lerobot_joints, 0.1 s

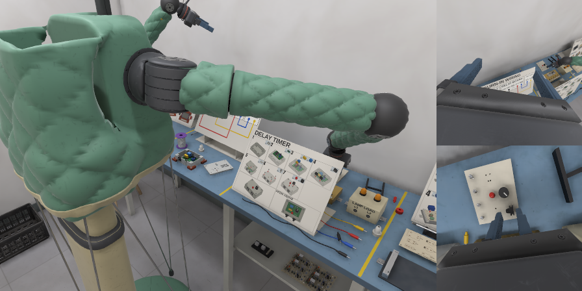R joints 80 55 -116 87 -112 40 47, 839 -465 61, 34 0 -94, 0 -100 0, 29. L joints 50 47 -18 128 -118 83 16, 728 242 657, 74 -45 -51, -56 -82 -9, 110. Torso joints 867. Base. Camera -374 -815 840, 65 59 -49, 67 -74 -1
{"right_j1.pos": 80.5, "right_j2.pos": 55.3, "right_j3.pos": -116.0, "right_j4.pos": 87.1, "right_j5.pos": -112.3, "right_j6.pos": 40.4, "right_j7.pos": 46.6, "right_grip.pos": 26, "left_j1.pos": 50.2, "left_j2.pos": 46.7, "left_j3.pos": -18.0, "left_j4.pos": 128.2, "left_j5.pos": -117.5, "left_j6.pos": 82.8, "left_j7.pos": 16.0, "left_grip.pos": 100, "t1.pos": 867.1, "forward.pos": 0.0, "left.pos": 0.0, "turn_left.pos": 0.0}

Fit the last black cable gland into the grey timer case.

{"right_j1.pos": 79.8, "right_j2.pos": 53.7, "right_j3.pos": -117.0, "right_j4.pos": 85.2, "right_j5.pos": -112.8, "right_j6.pos": 39.0, "right_j7.pos": 48.0, "right_grip.pos": 26, "left_j1.pos": 50.3, "left_j2.pos": 46.7, "left_j3.pos": -18.1, "left_j4.pos": 128.2, "left_j5.pos": -117.4, "left_j6.pos": 82.9, "left_j7.pos": 16.0, "left_grip.pos": 100, "t1.pos": 865.9, "forward.pos": 0.2, "left.pos": 0.1, "turn_left.pos": 0.0}
